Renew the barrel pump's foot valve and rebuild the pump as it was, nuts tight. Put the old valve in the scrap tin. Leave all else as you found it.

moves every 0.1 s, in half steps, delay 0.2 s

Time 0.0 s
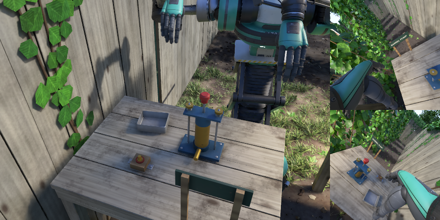C538 R509602497500600499480499402096t515488623i521606624m504606625r487607622l472604602e492609582 L585604433499600499520501598096t515512623i521394624m504394625r487393622l472396602e669584476

hold
B503496497
B509486488
B518473476
B525462467
B529456463
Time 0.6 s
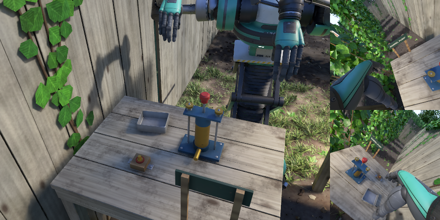C538 R503601499499600499477499403096t515488623i521606624m504606625r487607622l472604602e487609584 L577603432498600499523501597096t515512623i521394624m504394625r487393622l472396602e660584472

B528455463
B524461467
B518472475
B509486487
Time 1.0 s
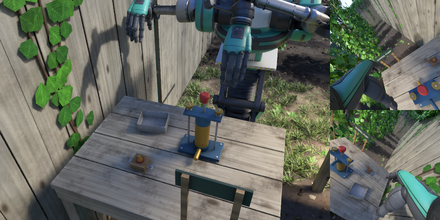C538 R474603502500600500468500405096t515488623i521606624m504606625r487607622l472604602e473609589 L541605429500600500532500595096t515512623i521394624m504394625r487393622l472396602e635584463

hold
hold
hold
hold
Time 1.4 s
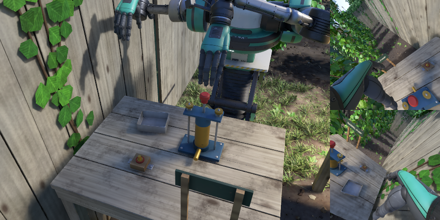C538 R467603506500600499464499407096t515488623i521606624m504606625r487607622l472604602e465609593 L532604430500600499536501593096t515512623i521394624m504394625r487393622l472396602e622584459

hold
hold
hold
hold
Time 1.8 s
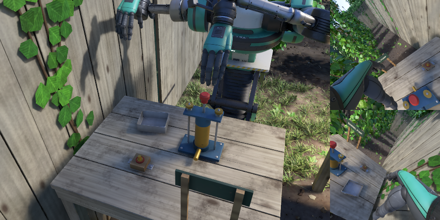C538 R468603506500600499464499407096t515488623i521606624m504606625r487607622l472604602e465609593 L532604430499600499536501593096t515512623i521394624m504394625r487393622l472396602e622584459

hold
hold
Lm500502500
Li498500500m500519499r500511501l500502501
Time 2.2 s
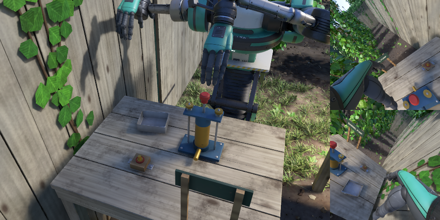C538 R468602506500600499464499407096t515488623i521606624m504606625r487607622l472604602e465609592 L532604430499600499536501593096t515512623i521394624m504394625r487393622l472396602e622584459

Li496500500m500544485r500542494l502524507
Li495500500m502555462r502563467l506554496
Lm502541456r503551448l507561468
Li498500500m502517469r502523457l505538455
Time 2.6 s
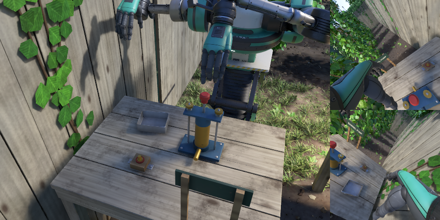C538 R468602506500600499464499407096t515488623i521606624m504606625r487607622l472604602e465609592 L532604430499600499536501593086t515512623i518395624m504428617r487423620l473411608e622584459

Ll501511465
Lm500501494l500500486
Lm500500496r500500498l500498495
Rm500498500 Lr500500498l500499497
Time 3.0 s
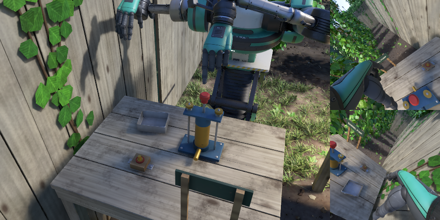C538 R468602506500600499464499407096t515488623i521606624m504606625r487607622l472604602e465609592 L532604430499600499536501593072t515512623i515395624m506456577r490461570l478462563e622584459

Ri498500500m500481499r500489501l500498501 Lr500500498
Ri496500500m500456485r500458494l502476507 Lr500500498l501500499
Ri495500500m502445462r502437467l506446496 Ll501500499
Rm502459456r503450448l507439468 Lr500500499
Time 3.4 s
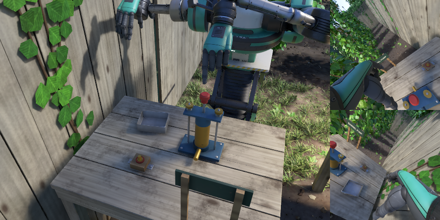C538 R468602506500600499464499407091t515488623i519606624m504584623r487590622l472597606e465609592 L532604430499600499536501593072t515512623i515394624m506456575r490461568l478461560e622584459

Ri498500500m502483469r502477457l505462455 Lr500499499
Rl501489465
Rm500499494l500500486 Lr500499499
Ri500499500m500500496r500501495l500501494
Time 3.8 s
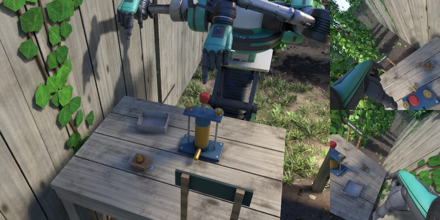C538 R468602506500600499464499407071t515488623i516605624m506544579r490539571l479538566e465609593 L532604430499600499536501593072t515512623i515394624m506456575r490460567l479461560e622584459

R507504493499500497500t500506501i500494501 L506506502501502503500t500494501i500505501
R519510479499498494500t500511501i500489501 L516518505505502508500t500489501i500511501
R533518460498496492500t500512501i500486501 L528534509507504514500t500488501i500512501
R546526444496496488500t500513500i500486500 L538546511510508521500t500487500i500513500
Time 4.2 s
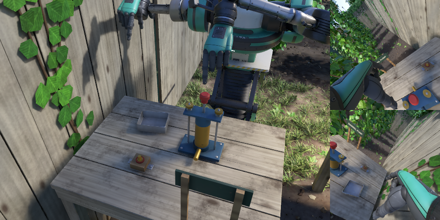C538 R469603505501600499465500406066t515491624i516601625m506544575r490540567l478539560e465609592 L533605430498600500536501593066t515509624i515398625m506456575r490460566l479461560e623584459

R555532433495496485500t500513500i500487500 L546558513513510525500t500487500i500513500
R558536428495494485500t500513500i500487500 L550562515516510527500t500487500i500513500
R557536427494494484500t500513500i500487500 L548568517516508527500t500487500i500513500
R557536427492496483500t500511500i500494500 L543574518514508526500t500489500i500511500
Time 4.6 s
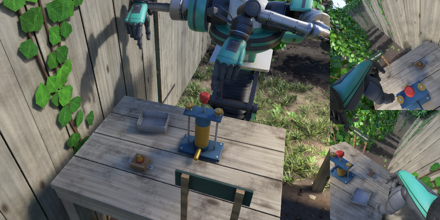C538 R479609492510599497468501405040t515508624i516583625m506544575r490540566l478539560e464604589 L541615433482598508542500591041t515492624i516416625m506456575r490460566l479461560e638594455

R558536428493496481500t500509500i500495500 L529582518512508522500t500491500i500505500
R558538428495494482500t500503499i500494499m500500499l501500499 L512586518510508518500t500499500i500504500
R557538427494494484500t501518495i502477494m500500497r500500497l501500497 L499576513507504512500t500498500
R556538424492496483500t500501500i499499500m500499500r500500499l501500500e499466442 L489560510t500496499i500505499m500500499
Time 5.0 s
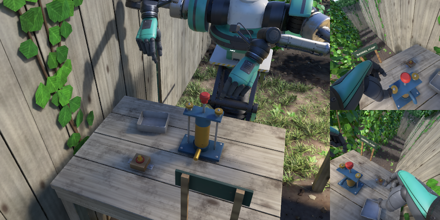C538 R494618474524597495473501404021t515521624i516572625m506544574r490540566l479539560e463592580 L548634438465592519548500588023t515479624i516427625m506456575r490460566l479461560e660611458

R557538427492496483500t501514498i501490498m500500499r500500499l500500499 L486540507t501481496i502518496m500500497r500500497l500500498
R556542429494496484500t499492502i498511503m500500502r500500502l500500501 L490524505t500496499i500504499m500500499r500500499l500501500
R555552438494496487500r500500501 L496514502t500504501i499495501m500500501
R551566450495496490500i499509502m500500501 Lr500500501l500500501
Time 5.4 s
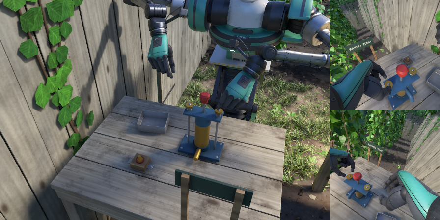C538 R505626460535593492476501403006t516531623i516561623m506543573r490540565l479539559e463586570 L545644439463591521548500588007t516469623i517438623m506456573r490460565l479461559e660615459

R542566465497498493500 Lr500500501
R530558479498500496500
R520542491
R511528498 L499498502
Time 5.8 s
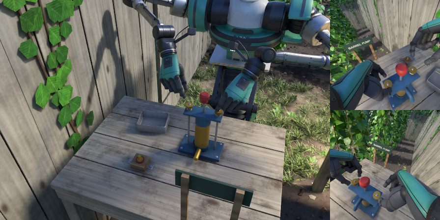C538 R516639451541591492479501402020t515522624i515571626m506543574r490540566l479539559e465582556 L545645439463591521548500588019t515477624i515430625m506456574r490460566l478461560e659616459

R506514499
hold
hold
hold
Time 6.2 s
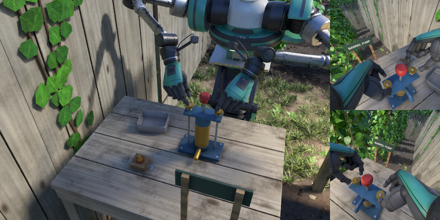C538 R518644450542591491479500402020t515522624i515571626m506543574r490540566l479539559e465583553 L545645439463591521548500588020t515478624i515429625m506456574r490460566l478461560e659615459

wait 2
R497500501 L503500499
R488508504e493514510 L513504494
R477516509e493516515 L525510487
R475522510e495508516 L527518484
R479524510e499500509 L523522484
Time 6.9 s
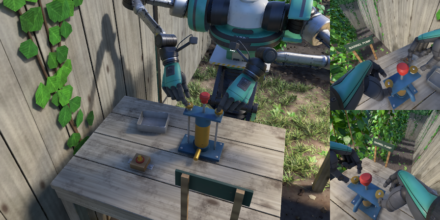C538 R516646450541591491479500402020t515522624i515571626m506543574r490540566l479539559e465584553 L547645438463591520548500588020t515478624i515429625m506456574r490460566l478461560e660616459

R489522510e500502504 L512522489
R497516508e500504500 L502516494
R500510504
L500502500
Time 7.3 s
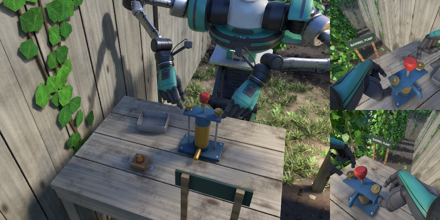C538 R513650452541591491479500402020t515522624i515571626m506543574r490540566l479539559e464585556 L551650435463591521548500588020t515478624i515429625m506456574r490460566l478461560e665617461

R500500500
hold
R502498501 L499500497
R504500512 L493500488
R509500523 L485500483
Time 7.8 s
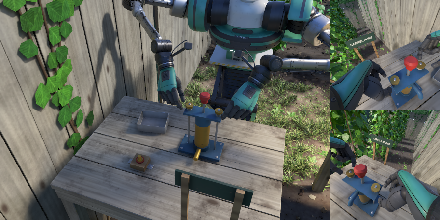C538 R513651452542591491479500402020t515522624i515571626m506543574r490540566l479539559e464585556 L551650435463591520548500588020t515478624i515429625m506456574r490460566l478461560e664617461

R527498513 L469498497
R547498497 L456498517
R558500488 L448498528
R564500482 L447502537499500502500t509498501
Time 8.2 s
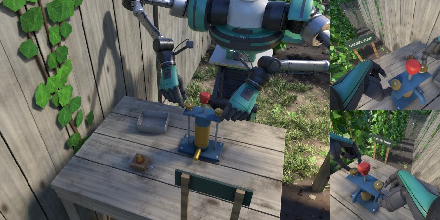C538 R515651455542591491479500402020t515522624i515571626m506543574r490540566l479539559e464585557 L547651433463591521548499588020t514478624i515429625m506456574r490460566l478461560e661618460

R534502462i502489499 L475500553t516491501
R492500442i501495499 L514500559t511488499
R466498461i500499500 L540500531t502497499
R452498493 L552500493t498500500
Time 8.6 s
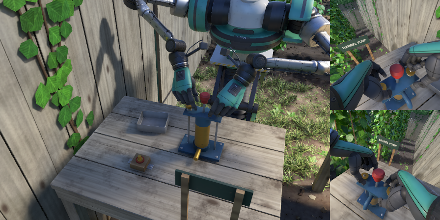C538 R526651450541591491479500402020t515522624i515572626m506543574r490540566l479539559e467581547 L540650441463591520548500588022t515480625i515429625m506456574r490460566l478461560e654618458

R440498509499500502500t498503500 L555498474
R437498516t493508500 L553500465
R467498540t493514499 L519500453i499513499
R503500562e482522560 L480500442
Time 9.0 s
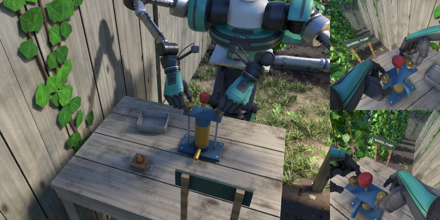C538 R517651446542591491479500402031t520511625i515571626m506543574r490540566l479539559e467582548 L549650442463591519548501588025t516477624i516419626m506456574r490460566l478461560e664618461

R532498540t500501500 L457498470i500501500
R549500508t501498500 L450500508i500499500
R560500489 L448498526
R563500484 L447502537i500499500
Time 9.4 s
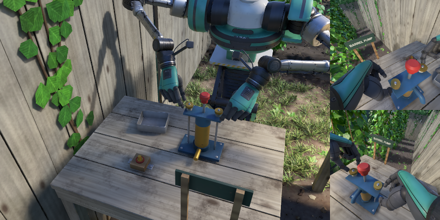C538 R515651455541591491479500402018t513524624i515571626m506543574r490540566l479539559e464585557 L547650434463591520548500588019t515478624i515430625m506456574r490460566l478461560e661618460

R534502462i502489499 L475502553t516491501
R493500441i501496499 L512500558t511488500
R466498461i500499500 L540500531t502496500
R451498495i500501500 L552500493t498500500
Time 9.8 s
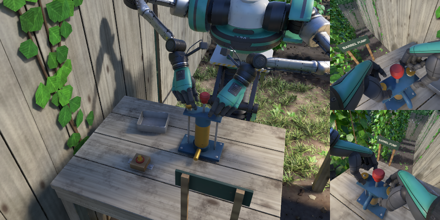C538 R526651450541591491479500402020t514522624i515571626m506543574r490540566l479539559e467581547 L540650441463591520548500588022t515480624i515429625m506456574r490460566l478461560e654619458

R440498511 L557498475
R437498516t493507499 L553500465i499508499
R465498539t493513498e481526552 L518502454t499501500i499513499
R504500560t498507499 L479500441
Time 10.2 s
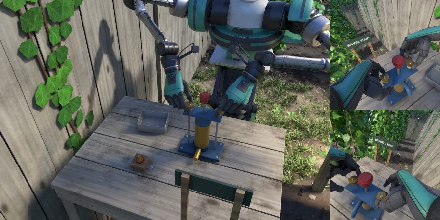C538 R517651446541591491479500402030t520512625i516571625m506543574r490540566l479539559e467582548 L549650442463591519548501588024t516477624i516419626m506456574r490460566l478461560e664618461

R533500541t500501500 L455498471i499501500
R549500508t501499501 L449500510i500499500
R559500490 L449500527i500498500
R563500484t501499500 L450502537t509497501
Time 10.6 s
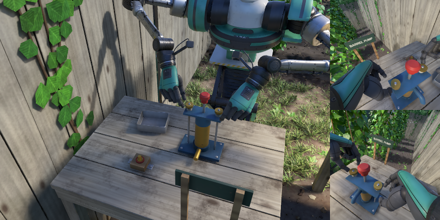C538 R515651455541591491479500402018t514524624i516571625m506543574r490540566l479539559e464585557 L547650433463591520548500588019t514478624i515430625m506456574r490460566l478461560e661618460

R532502461i502489500 L476502551t515490501
R493500441 L512500558t510487499
R467500459i499499500 L540500531t502496499
R452498493 L552498493t498500500
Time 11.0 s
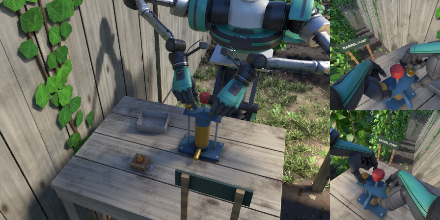C538 R525651450541591491479500402020t515522624i515572625m506543574r490540566l479539559e467581548 L540650441463591520548500588023t515480625i515429625m506456574r490460566l478461560e654619458

R439498510i500501500 L556498477t497502500
R437498516t492507499 L552500467i499509499
R465498539t492513499 L518500454t499501500i500513499
R504500560t498507499e481522562 L479500441
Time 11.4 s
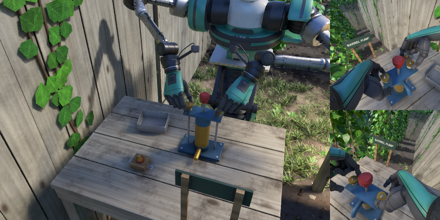C538 R517651446541591491479500402030t520512625i515571626m506543574r490540566l479539559e467582548 L549650442463591519548501588024t516477624i515419626m506456574r490460566l478461560e664618461

R533498541t501501500 L456498469i500501500e455496481
R549498508 L450498508i500499500
R559498490 L448498526i500498500
R563500484 L450502537t509497501
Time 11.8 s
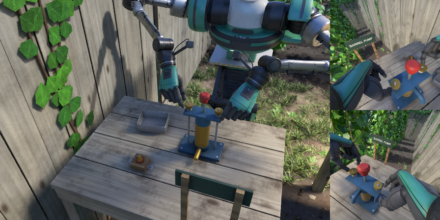C538 R515651455541591491479500402018t514524624i515571626m506543574r490540566l479539559e464585557 L547650433463591520548500588019t514478624i515431625m506456574r490460566l478461560e661618460

R532502461i502489499 L476502556t517491501
R493500441 L511500560t513487500
R466500461i500499500 L540500531t503496500
R452500493 L553500492t498500500
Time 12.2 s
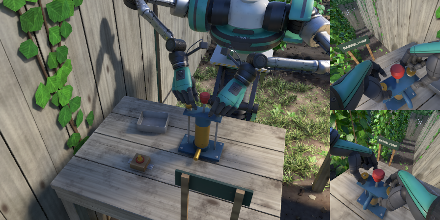C538 R526651450541591491479500402020t515523624i515572626m506543574r490540566l479539559e467581548 L540650441463591520548500588023t514481625i515429625m506456574r490460566l478461560e654618458

R440498509 L555498474t496502500
R437498516t492507499 L553500465i498509499
R465498539t492513499 L518502454i499513499
R503500562 L479500441
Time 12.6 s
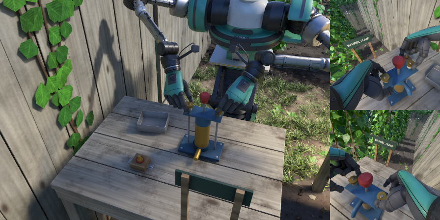C538 R515651447541591491479500402029t518514625i515571626m506543574r490540566l479539559e466583551 L550650441463591520548501588024t516477624i515421626m506456574r490460566l478461560e666617462

R533500541t501501500 L456498469i500501500
R549500508e505494482 L450498508i500499500
R560498489t502498500 L449500527i500498500
R563500484 L449502538t509497501
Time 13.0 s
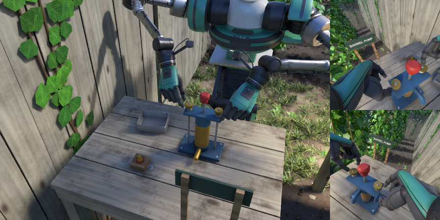C538 R515651455541591491479500402018t513524624i515571626m506543574r490540566l479539559e464584557 L547650433463591520548500588019t515478624i515431625m506456574r490460566l478461560e661617460

R532502461i502489499 L476502556t516491501
R490500441 L511500560t512487500
R464500460i500499500 L538500529t503496500
R452500493 L552500493t498500500
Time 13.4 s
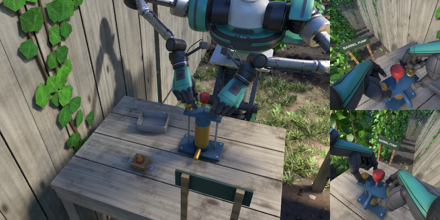C538 R526651450541591491479500402020t515522624i515572626m506543574r490540566l479539559e467581547 L540650441463591520548500588023t514480625i515429625m506456574r490460566l478461560e654618458

R441498510t496503500 L557498475t497502500
R437496512t491508499 L556500469i499509499
R458498506t491514499 L534500484t499501500i499513499
Rt497508499 L512500493
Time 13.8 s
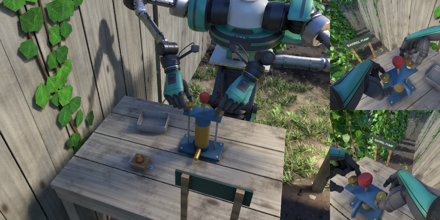C538 R517651446541591491479500402030t521512625i515571626m506543574r490540566l479539559e467582548 L549650442463591519548501588024t516477624i515418626m506456574r490460566l478461560e664618461

Rt501501500 Li500501500
Rt502498500 Li500499500
R500498507 L498498496
R508498536 L484498470i500499500
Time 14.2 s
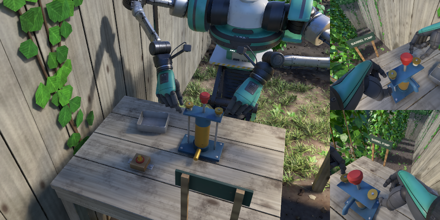C538 R512651447541591491479500402017t513525624i515571626m506543574r490540566l479539559e465583551 L553650440463591520548500588019t515478624i515430625m506456574r490460566l478461560e668617463

R517498559e486518551 L466500449
R534498539 L454500472
R551500507 L450500508
R560500489 L449498527
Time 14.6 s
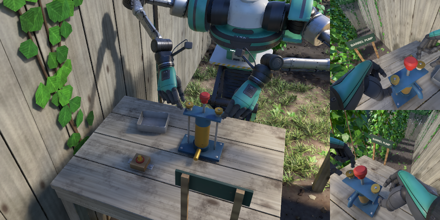C538 R513650454541591491479500402020t515522624i515571626m506543574r490540566l479539559e464585557 L550650434463591520548500588020t515478624i515429625m506456574r490460566l478461560e663617461

R563500484 L450502537t509497500
R534502462i502489499 L477502554t516490501
R493500441 L514500559t511487500e523496505
R466500461i500499500 L540500531t502496500
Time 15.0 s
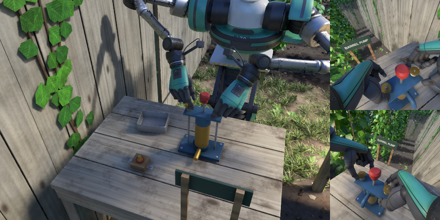C538 R525650453541591491479500402021t515522624i515575626m506543574r490540566l479539559e466582551 L541650438463591521548500587029t509487624i515429625m506456574r490460566l478461560e654618458

R451500495 L552498493t498500500
R440498509i499501500 L555500474t497502500
R437498516t493507499 L553500465i499509499
R467498540t493513499 L519500453t499501500i499513499
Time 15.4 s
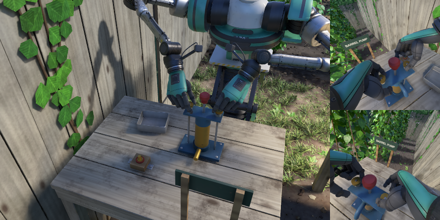C538 R520651446542591492479501402026t521516625i515571626m506543574r490540566l479539559e467581546 L546649444462591520548501588022t517476624i516421626m506456574r490460566l478461560e661617460

R504500560 L480500442i500506499
R532500540t500501500e494508524 L456500472i500501500
R549500508e504496483 L449498510i500499500
R559500490 L448500526i500498500
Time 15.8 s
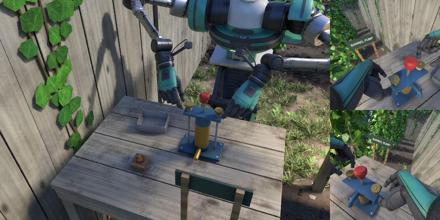C538 R513650453541591491479500402018t514524624i515571625m506543574r490540566l479539559e464584557 L550650434463591520548500588019t515478624i515430625m506456574r490460566l478461560e664617461

R563500484t501499500i502495500 L448502536t509497501
R534502462i503489499 L477504554t516490501
R493500441 L514500559t511487499
R465500458i499499500 L540500531t502496499
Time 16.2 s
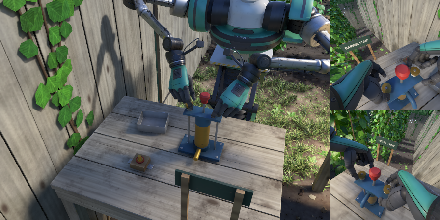C538 R525650453541591491479500402021t514523624i514575626m506543574r490540566l479539559e466582551 L541649438463591521548500587029t509487625i515429625m506456574r490460566l478461560e654617458

R452498493i499501500 L552498493t498500500
R440498511 L555498474
R436498518t492507499 L553500465t498502500i499509499
R465498539t492513498 L518500454t499501500i499513499
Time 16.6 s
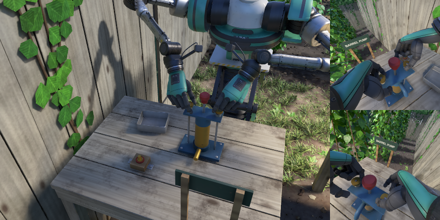C538 R519650446542591492479501402029t522513625i515571625m506543574r490540566l479539559e467582548 L547649443463591520548501588024t517476624i516418626m506456574r490460566l478461560e664617461

R504500560t497507499 L478500443i500506500
R533500541t500501500 L455500471i500501500
R549498508e505496482 L450498508i500499500
R560498489t502498500 L448498526
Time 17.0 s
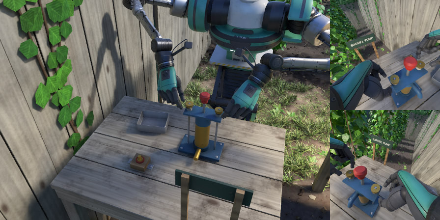C538 R513650453541591491479500402018t513524624i515571625m506543574r490540566l479539559e464584557 L550649434463591520548500588019t515478624i515430625m506456574r490460566l478461560e664617461

R563500484t501499500 L448502536i500499500
R532502461i503489500 L477504554t516490501
R491500440i501495500 L514500559t511487500
R466500461i500499500 L540500531t503496500
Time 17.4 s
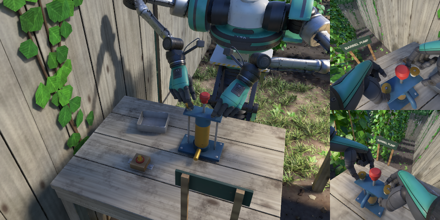C538 R525650453541591491479500402021t515522624i514575625m506543574r490540566l479539559e466582551 L540649438463591521548500587029t509487624i515429625m506456574r490460566l478461560e654617458

R451498495 L552498493t498500500
R440498509 L555498474
R437498516t492507499 L553500465i499509499
R467498540t493513499 L519500453t499501500i499513499
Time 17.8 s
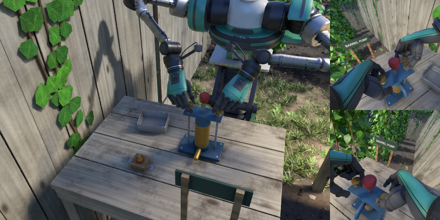C538 R520650446542591492479501402026t521516625i515571625m506543574r490540566l479539559e467581546 L546649444462591520548501588023t517476624i517421626m506456574r490460566l478461560e661618460

R506500561 L480500442i499506499
R533500541t501501500e494508524 L456500472i500501500
R548498507 L449498510i500499500
R557500489 L448498526i500498500e453496484
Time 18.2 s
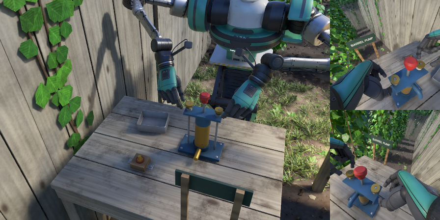C538 R514650455541591491479500402018t513524624i515571625m506543574r490540566l479539559e464585558 L549649433463591520548500588019t515478624i515431625m506456574r490460566l478461560e661617460

R561502483t501499500 L448502536i500499500
R531502463i501489499 L477502550t513489500
R493498441 L515498557t506490499
R467500459i500499500 L543500530t501497500
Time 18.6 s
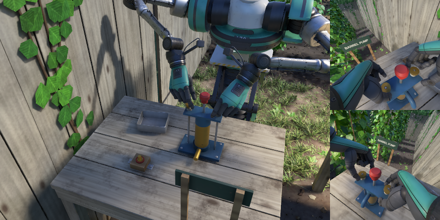C538 R525650453541591491479500402021t515523624i515574626m506543574r490540566l479539559e466582551 L540649438463591521548500588027t512485625i515429625m506456574r490460566l478461560e654617458

R452498493 L552500493t498500500
R440498511t497502500 L554500475
R436500518t491507499 L552502467t499501500i499509499
R468500539t494512499 L515500455i500512499
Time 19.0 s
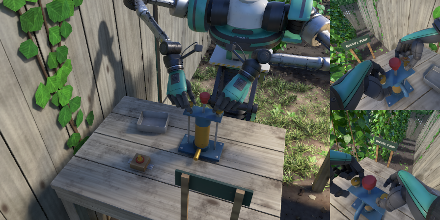C538 R520650445542591492479500402026t522516625i515571625m506543574r490540566l479539559e467581546 L546649444462591519548501588023t516476624i516420626m506456574r490460566l478461560e661617460

R504500560t499505499 L479500441i500504500
R533500541t501501500 L457500470i500501500
R549500508t502499500 L449498510i500499500
R559500490e511484462 L448500526
